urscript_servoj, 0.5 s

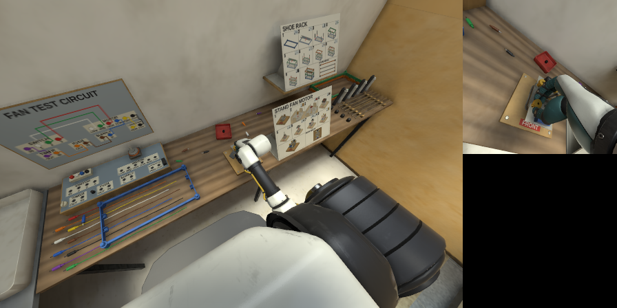R joints -4 14 111 7 -70 11, 422 -302 895, -1 -1 -100, 99 -10 -1, 14, tips 14 33 124, 23 63 125, 6 61 125, -10 41 57, -22 41 51. Torso joints 459. Base. Head -29 55. Camera 53 -38 1553, 50 -28 -82, -49 -87 0
servoj([-0.0769, 0.2447, 1.9290, 0.1267, -1.2137, 0.1926])
rq_move(217)
set_thumb([0.014, 0.033, 0.124])
set_index([0.023, 0.063, 0.125])
set_middle([0.006, 0.061, 0.125])
set_ring([-0.010, 0.041, 0.057])
set_little([-0.022, 0.041, 0.051])
set_torso([0.459])
set_base([0.000, 0.000, 0.0000])
set_head([-0.5074, 0.9578])

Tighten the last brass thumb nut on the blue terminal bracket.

servoj([-0.0383, 0.4873, 1.8919, 0.7260, -1.2201, -0.3788])
rq_move(197)
set_thumb([0.014, 0.029, 0.124])
set_index([0.023, 0.065, 0.125])
set_middle([0.006, 0.065, 0.125])
set_ring([-0.009, 0.041, 0.057])
set_little([-0.021, 0.041, 0.052])
set_base([0.000, 0.000, 0.0005])
